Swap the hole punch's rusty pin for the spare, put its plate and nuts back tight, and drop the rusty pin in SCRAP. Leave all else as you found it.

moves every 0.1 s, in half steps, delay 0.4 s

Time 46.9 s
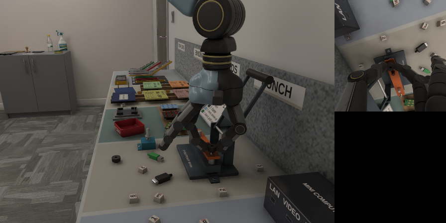C519 R525564386500600500402500520016t500480675i530609669m500519677r470609669e441433435

Ri500497501r500497501
hold
R500498500i500497501r500497501
R500490500i500496501r500496501
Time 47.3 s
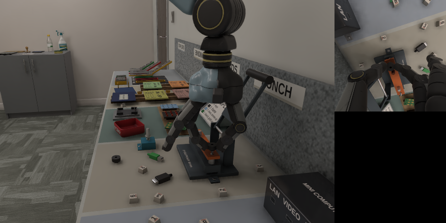C519 R525563386500600500402500520016t500480675i530601674m500519677r470601674e440433436

R496478499
R474474495
R451476492
R424486487
R403496483
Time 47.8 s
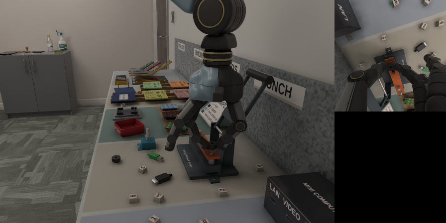C519 R525562386500600500402500520016t500480675i530595676m500519677r470595676e440432436

R390502482
R390502482e456442486
R390504482e458446482
R390504480e458452484
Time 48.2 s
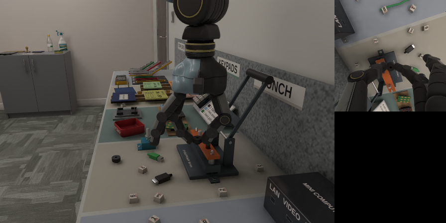C519 R513558384501600500402501520016t500480675i530594676m500519677r470594676e435425436

R390510482
R396518483
R416542487
R441564490
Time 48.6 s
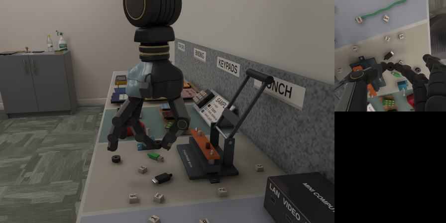C519 R490559380501600500402501520016t500480675i530594676m500519677r470594676e425412434

R470572494
R491564496
R500546500
R500532502
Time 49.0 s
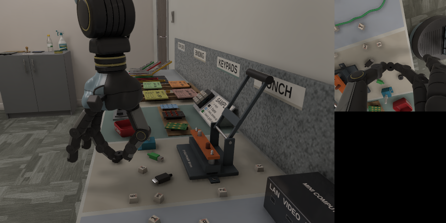C519 R469567376501600500402501520016t500480675i530594676m500519677r470594676e421407428

R500520500
R500512500t500513495m500477490
R500506500t500505498m500492497
Rt500499500m500500501
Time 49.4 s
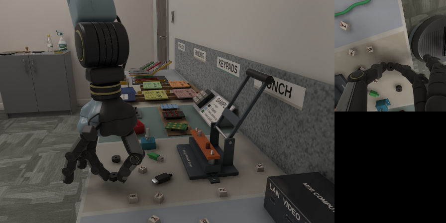C519 R468577376500600500402500520016t500480675i530594676m500519677r470594676e427412426

Rm500501500
Rt500499500
Rt500499500m500500499
Rt500497500i500502499m500502499r500502499
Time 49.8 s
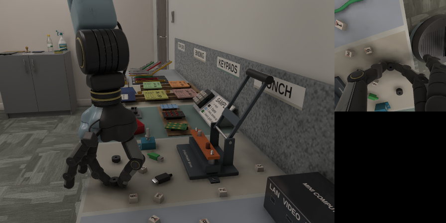C519 R468579376500600500402500520017t500480675i530594676m500520677r470594676e429413425

Rt500496500m500503500
hold
Ri500512494r500512494
Rt500498500i500516491r500516491
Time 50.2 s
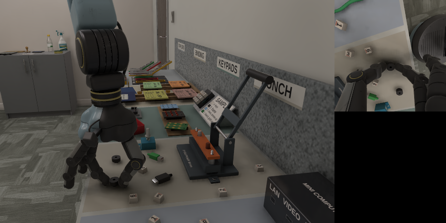C519 R468579376500600500402500520021t500478675i530594676m500522678r470594676e429413425

R500494500i500521488r500521488
R500490500t500498501i500514491r500514491
Ri500512491r500512491
Ri500507494m500501501r500507494
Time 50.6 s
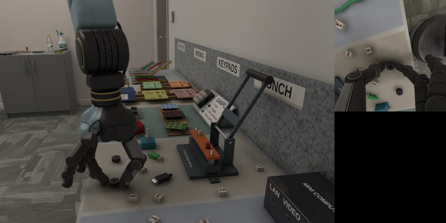C519 R468579376500600500402500520027t500474675i530601673m500524678r470601673e429413425

hold
Ri500503497m500501500r500503497
R500496500
R500482500i500501499r500501499
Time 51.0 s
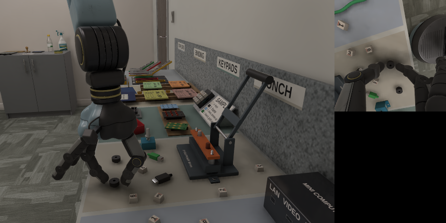C519 R468578376500600500402500520029t500472676i530620661m500524678r470620661e428413425

R502464500
R509444504500502500500
R520434510500506500500t500498500m500502500
R530446516500518500500t500495500m500505500
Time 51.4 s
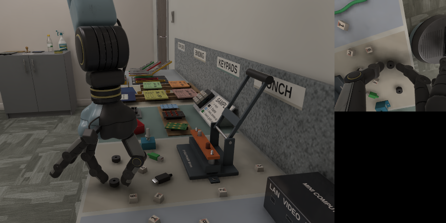C519 R468578376500600500402500520030t500472676i530624657m500525678r470624657e428413425

R537466521500530500500t500492500m500508500
R544482524500538502500t500489500m500511500
R548488527500538500500t500488500m500511500
R553490528500538500500t500488500m500512500
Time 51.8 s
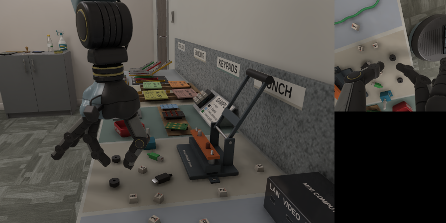C519 R471566377501600500403501523032t500471676i530625657m500527678r470625657e422408429

R553492528500538500500t500488500m500512500
R553494528500538500500t500488500m500512500
R553492528500538500500t500487500m500512500
R553492528500536500500t500487500m500511500
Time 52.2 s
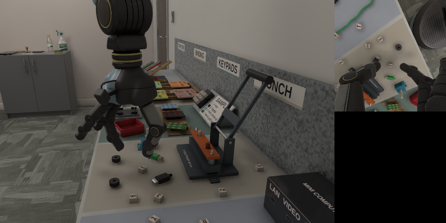C519 R480562382500600500412500548055t500460676i530625657m500538678r470625657e421410438

R555492528500536498500t500487500m500511500
R553492528500538498500t500488500m500511500
R553490528502538500500t500488500m500512500
R555490530502536500500t500487500m500512500
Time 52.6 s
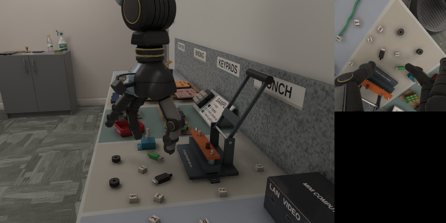C519 R491560388500600500429500570083t500446676i530625657m500553678r470625657e424418447

R557492529500536500500t500487500m500512500
R559492531500536500500t500488499m500511499
R559494531500536498500t500489500m500511500
R551496522500532498500t500488499m500511500
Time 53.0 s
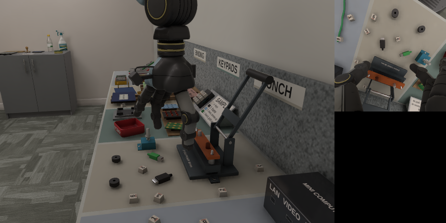C519 R502558394500600500451500587111t500432677i530625657m500567678r470625657e427425454

R540500516500526500500t500490501m500511500
R537502511502516500500t500495501m500507500
R532504508502508500500t500495500
R521502504
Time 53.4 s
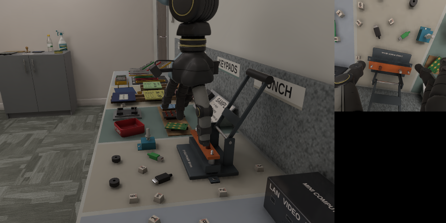C519 R516557401500600500478500597144t500416676i530625657m500583678r470625657e431435459

Rt500497499
R500500500
hold
hold
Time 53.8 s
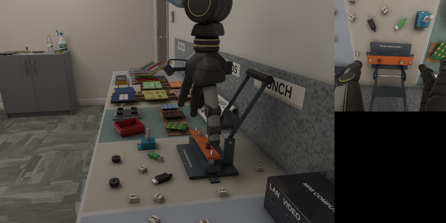C519 R522557403499600500486500599152t500409677i530625657m500591678r470625657e434439459

Rt500495497i500499501m500505498r500499501
Rt500486491i500497502m500514492r500497502
Rt500478485i500495503m500521487r500495503
Rt500477483m500520487
Rt500483486i500497501m500516488r500497501
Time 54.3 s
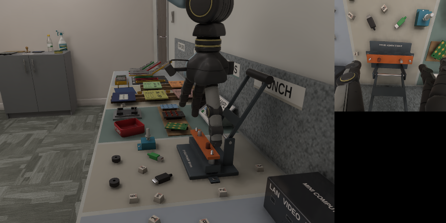C519 R522557403500600501485499599152t500408676i530625657m500591678r470625657e434440459

Ri500499500r500499500
Rm500505496
Rt500498498
R500502500t500502502i500498501m500498501r500498501
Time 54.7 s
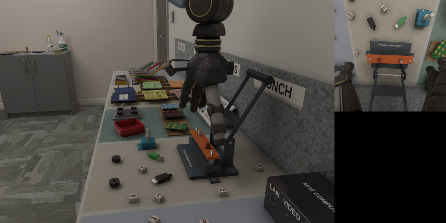C519 R522557403500600501485499599152t500390664i530620660m500609667r470620660e434440459

R500520498t500506506i500494503m500493504r500494503e505504497
R502540498500498498500t500509508i500491505m500490506r500491505e510514498
R502554498t500511509i500489507m500489508r500489507e514524499
R500554500t500512509i500489508m500489508r500489508e513526502
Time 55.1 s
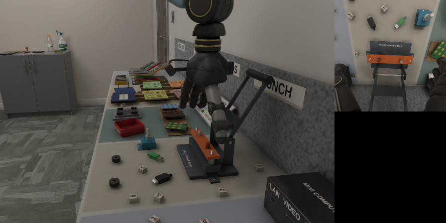C519 R522557403500600501485499599152t500380656i530619660m500618660r470619660e434440459

R500540500t500512509i500489508m500489508r500489508e510520500
R500528500t500504503i500495503m500494504r500495503e508514500
R500514500t500504503i500495503m500495503r500495503e504506499
Ri500499500m500499501r500499500e500502500
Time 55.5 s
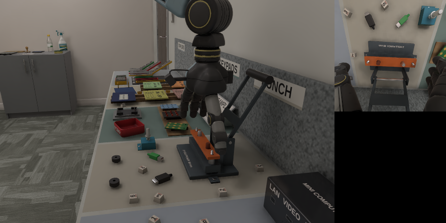C519 R522564403500600500485500599152t500388663i530610665m500609666r470610665e436443458

Rt500506503i500498501m500497501r500498501
R500498500498500500500t500503502i500500501m500497502r500500501
Rt500505503i500497503m500494503r500497503
R500500500t500507504i500493505m500492504r500493505
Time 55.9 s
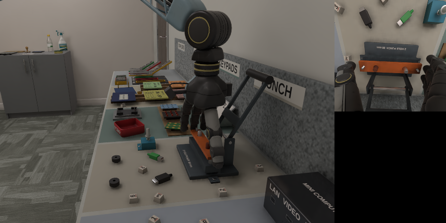C519 R522571403500600500485500599152t500397670i530600672m500599673r470600672e438446458

Rt500510504i500490505m500490503r500490505
Rt500511503i500488504m500490502r500488504
Ri500488502m500503499r500488502
Rt500491496i500494500r500494500
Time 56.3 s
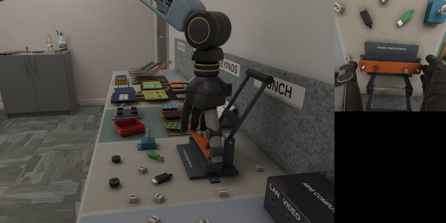C519 R522571403500600500485501599152t500401672i530599673m500596675r470599673e438446459

Rt500488495i500496500r500496500
Rt500498500i500501500m500502499r500501500
Rt500514506i500497501m500499501r500497501
Rt500522508i500494502m500495502r500494502
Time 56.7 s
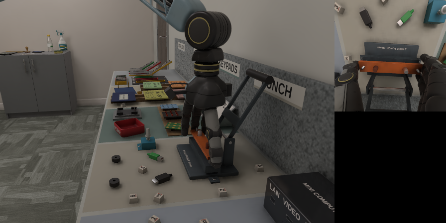C519 R522571403500600499485501599152t500410675i530584679m500594675r470584679e438446459

Rt500507502i500497500m500497502r500497500
Rt500501500i500502499m500499500r500502499
Rt500504502i500501500m500495502r500501500
Rt500512504i500497501m500492503r500497501
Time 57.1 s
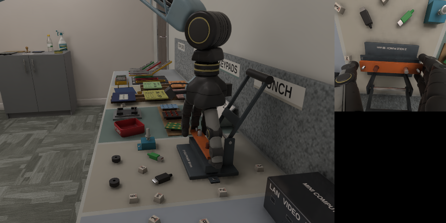C519 R522571403500600499485501599152t500405674i530583678m500596675r470583678e438446459

Rt500516505i500494501m500492503r500494501
hold
Ri500496501m500490504r500496501
hold
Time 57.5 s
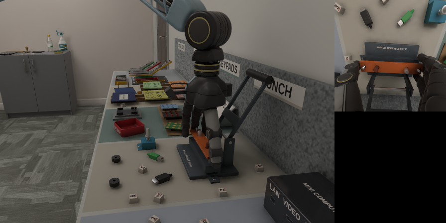C519 R522571403500600500485500599152t500410676i530581679m500595675r470581679e438446459

hold
hold
Rm500489505
hold
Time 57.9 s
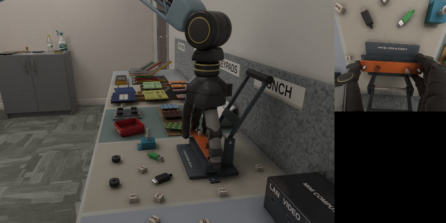C519 R522571402500600499485501599152t500413677i530575680m500595675r470575680e438446459

hold
R499494504
R499486504
R499480504
R499478504
R499480504
R499478504
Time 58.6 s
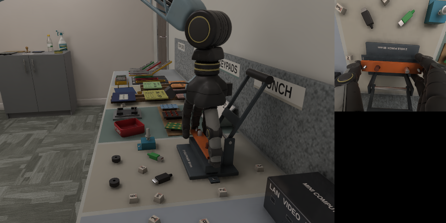C519 R522570402500600499485501599152t500413677i530574680m500596675r470574680e438446459

R490472502
R477466497t500512503i500499500m500485506r500499500
R446476487
R416488476
